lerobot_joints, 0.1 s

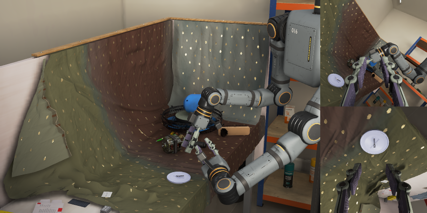R joints -13 9 113 5 -74 10, 455 -260 144, 42 -5 -90, 11 99 0, 50. L joints 29 3 34 103 -102 -72, 504 25 261, -7 -97 25, -72 22 65, 30. Torso joints 851. Camera 1111 1415 906, -29 -90 -31, -95 31 -1
{"right_j1.pos": -13.0, "right_j2.pos": 9.2, "right_j3.pos": 112.8, "right_j4.pos": 4.7, "right_j5.pos": -74.4, "right_j6.pos": 10.4, "right_grip.pos": 47, "left_j1.pos": 29.3, "left_j2.pos": 2.9, "left_j3.pos": 34.4, "left_j4.pos": 102.9, "left_j5.pos": -102.3, "left_j6.pos": -71.9, "left_grip.pos": 28, "t1.pos": 851.4}

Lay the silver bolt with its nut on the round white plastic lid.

{"done": true}
